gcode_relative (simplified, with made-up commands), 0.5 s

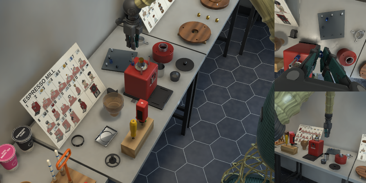R 810 -377 223, 1 -1 -100, -39 -92 1, 12. Base. Camera 485 972 1452, 14 -64 -75, -98 -21 0

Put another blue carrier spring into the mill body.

G91 G1 X-74.1 Y51.3 Z38.3 A0.0 B-0.2 C-15.0 S8.0
